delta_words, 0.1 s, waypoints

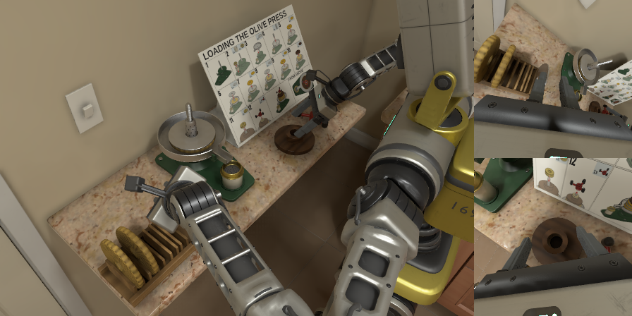R 173 753 890, -64 77 0, 1 0 100, 84. L -150 606 500, -39 65 65, 52 -43 74, 26. Base. Camera 827, -1 71 70, 100 1 0

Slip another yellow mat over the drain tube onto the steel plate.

R right 0 L left 5 down 7 near 19 tipnear 4 cw 1 tipleft 3 B500500500
